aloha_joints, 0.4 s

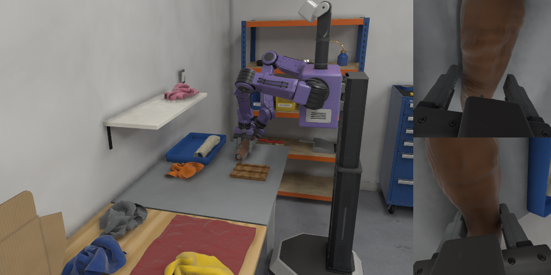R joints 111 25 28 128 -134 -62 58, 428 -160 34, 53 0 -85, 85 -1 53, 53. L joints 104 1 49 96 -66 -57 12, 427 -23 42, 6 0 -100, -100 0 -6, 74. Torso joints 795. Base. Camera 57 1772 732, 29 -90 -32, -95 -30 -3
[1.821, 0.023, 0.854, 1.670, -1.147, -0.993, 0.206, 0.79, 1.940, 0.444, 0.491, 2.235, -2.331, -1.074, 1.007, 0.56, 0.795, 0.000, 0.000, 0.000]

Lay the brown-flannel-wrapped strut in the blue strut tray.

[1.959, -0.113, 0.746, 1.845, -1.559, -0.886, 0.687, 0.79, 1.935, 0.443, 0.493, 2.232, -2.334, -1.080, 1.014, 0.50, 0.796, 0.000, 0.000, 0.000]
